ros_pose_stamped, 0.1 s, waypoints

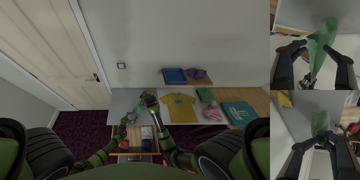R 500 -64 1068, 18 17 -97, -98 -1 -18, 0, tips 0 9 139, 12 16 143, -12 11 149. L 424 10 901, 63 -68 -38, 74 67 0, 43, tips 0 31 145, 12 -29 147, -12 -30 147. Base. Head 0 55. Camera 104 0 1816, 57 0 -82, 0 -100 0
right_pose: {position: {x: 0.4999, y: -0.0636, z: 1.0683}, orientation: {x: -0.710, y: 0.693, z: -0.002, w: 0.125}}
right_gripper: {position: 0.0000}
right_thumb: {thumb_x: 0.0000, thumb_y: 0.0089, thumb_z: 0.1392}
right_index: {index_x: 0.0115, index_y: 0.0157, index_z: 0.1431}
right_middle: {middle_x: -0.0115, middle_y: 0.0109, middle_z: 0.1494}
left_pose: {position: {x: 0.4237, y: 0.0096, z: 0.9009}, orientation: {x: 0.336, y: 0.759, z: -0.224, w: 0.511}}
left_gripper: {position: 0.0434}
left_thumb: {thumb_x: 0.0000, thumb_y: 0.0309, thumb_z: 0.1453}
left_index: {index_x: 0.0115, index_y: -0.0294, index_z: 0.1466}
left_middle: {middle_x: -0.0115, middle_y: -0.0297, middle_z: 0.1469}
base: {forward: 0.0000, left: 0.0000, turn_left: 0.000}
head: {pan: -0.001, tilt: 0.959}

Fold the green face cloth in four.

right_pose: {position: {x: 0.4996, y: -0.0631, z: 1.0687}, orientation: {x: -0.710, y: 0.693, z: -0.002, w: 0.125}}
right_thumb: {thumb_x: 0.0000, thumb_y: 0.0262, thumb_z: 0.1269}
right_index: {index_x: 0.0115, index_y: 0.0060, index_z: 0.1392}
right_middle: {middle_x: -0.0115, middle_y: -0.0203, middle_z: 0.1320}
left_pose: {position: {x: 0.4434, y: -0.0105, z: 0.9026}, orientation: {x: 0.331, y: 0.762, z: -0.223, w: 0.509}}
left_gripper: {position: 0.0443}
left_thumb: {thumb_x: 0.0000, thumb_y: 0.0313, thumb_z: 0.1452}
left_index: {index_x: 0.0115, index_y: -0.0299, index_z: 0.1466}
left_middle: {middle_x: -0.0115, middle_y: -0.0303, middle_z: 0.1469}
base: {forward: -0.0005, left: 0.0000, turn_left: 0.000}
head: {pan: -0.007, tilt: 0.961}
